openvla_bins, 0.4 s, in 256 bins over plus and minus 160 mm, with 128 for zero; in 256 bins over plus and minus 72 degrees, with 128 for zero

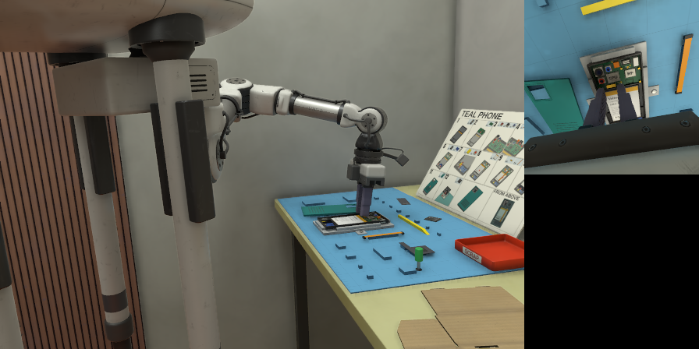R 252 88 1038, -5 98 18, 16 19 -97, 19. Base. Camera 346, -6 -98 -20

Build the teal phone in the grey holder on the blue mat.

129 127 127 123 122 159 1 128 128 128
